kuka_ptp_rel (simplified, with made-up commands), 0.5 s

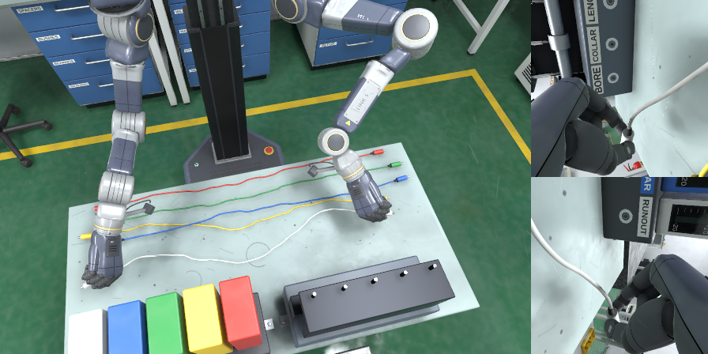R joints 39 28 -34 89 -11 -59 -33, 597 -406 65, 22 -73 -65, 96 29 0, 2, tips 15 34 124, 16 58 125, 6 45 63, -10 42 56, -22 41 51. L joints 44 89 -120 94 21 -68 50, 585 326 67, 21 74 -64, -96 28 0, 2, tips 16 -35 124, 16 -59 126, 7 -45 63, -10 -43 56, -22 -42 51. Torso joints 586. Base. Camera 878 -53 943, -46 11 -88, 22 97 0

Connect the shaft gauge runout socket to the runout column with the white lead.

R: PTP_REL {A1 11.91, A2 0.95, A3 -5.67, A4 1.46, A5 35.28, A6 4.47, A7 -35.51}
R: GRIP(0.0)
L: PTP_REL {A1 1.22, A2 1.92, A3 -1.91, A4 3.26, A5 -10.35, A6 21.44, A7 -5.92}
L: GRIP(0.0)
L: SET_thumb({thumb_x 0.1, thumb_y -3.1, thumb_z -1.1})
L: SET_index({index_x 0.2, index_y 3.6, index_z -1.5})
L: SET_middle({middle_x 0.0, middle_y 0.1, middle_z 0.7})
L: SET_ring({ring_x 0.0, ring_y 0.3, ring_z 0.9})
L: SET_little({little_x 0.5, little_y -0.1, little_z 1.0})
